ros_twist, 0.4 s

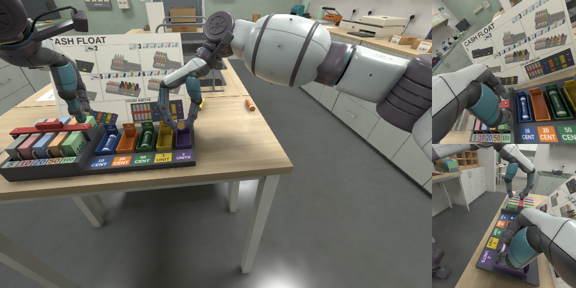R 710 31 98, -45 4 -89, 2 100 4, 20, tips 21 38 153, 30 78 154, 5 79 154. L 705 262 153, 0 0 -100, -94 -34 0, 30, tips 21 -33 154, 30 -83 155, 6 -83 155. Base. Head -7 39. Camera 266 -10 369, 78 -9 -62, -12 -99 0

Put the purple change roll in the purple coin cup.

right_twist: {linear: {x: 0.002, y: 0.003, z: -0.067}, angular: {x: 0.01, y: 0.09, z: 0.00}}
right_gripper: {position: 0.006}
right_thumb: {thumb_x: 0.000, thumb_y: 0.000, thumb_z: 0.000}
right_index: {index_x: 0.000, index_y: 0.000, index_z: 0.000}
right_middle: {middle_x: 0.000, middle_y: 0.000, middle_z: 0.000}
left_twist: {linear: {x: 0.000, y: 0.000, z: 0.000}, angular: {x: 0.00, y: 0.00, z: 0.00}}
left_gripper: {position: 0.030}
left_thumb: {thumb_x: 0.000, thumb_y: 0.000, thumb_z: 0.000}
left_index: {index_x: 0.000, index_y: 0.000, index_z: 0.000}
left_middle: {middle_x: 0.000, middle_y: 0.000, middle_z: 0.000}
cmd_vel: {linear: {x: 0.000, y: 0.000}, angular: {z: 0.000}}
head: {pan: 0.00, tilt: 0.00}
